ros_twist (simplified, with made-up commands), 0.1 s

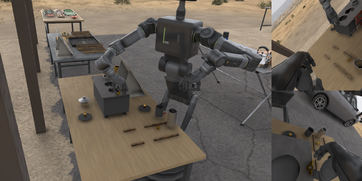R 509 -95 206, 0 0 -100, -50 87 0, 31, tips 10 25 123, 23 71 126, 6 71 125, -10 41 66, -21 39 60. L 449 340 341, 0 -1 -100, -70 71 0, 24, tips 17 -20 107, 16 -73 108, 6 -43 75, -10 -40 66, -22 -39 60. Base. Camera 1483 756 883, -72 -53 -45, -61 79 4

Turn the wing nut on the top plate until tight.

right_twist: {linear: {x: -0.041, y: -0.018, z: 0.004}, angular: {x: 0.00, y: 0.00, z: 0.00}}
right_gripper: {position: 0.039}
right_thumb: {thumb_x: 0.000, thumb_y: 0.000, thumb_z: 0.000}
right_index: {index_x: 0.000, index_y: 0.000, index_z: 0.000}
right_middle: {middle_x: 0.000, middle_y: 0.000, middle_z: 0.000}
right_ring: {ring_x: 0.000, ring_y: 0.000, ring_z: 0.000}
right_little: {little_x: 0.000, little_y: 0.000, little_z: 0.000}
left_twist: {linear: {x: 0.000, y: 0.000, z: 0.000}, angular: {x: 0.00, y: 0.00, z: 0.00}}
left_gripper: {position: 0.024}
left_thumb: {thumb_x: 0.000, thumb_y: 0.000, thumb_z: 0.000}
left_index: {index_x: 0.000, index_y: 0.000, index_z: 0.000}
left_middle: {middle_x: 0.000, middle_y: 0.000, middle_z: 0.000}
left_ring: {ring_x: 0.000, ring_y: 0.000, ring_z: 0.000}
left_little: {little_x: 0.000, little_y: 0.000, little_z: 0.000}
cmd_vel: {linear: {x: 0.000, y: 0.000}, angular: {z: 0.00}}
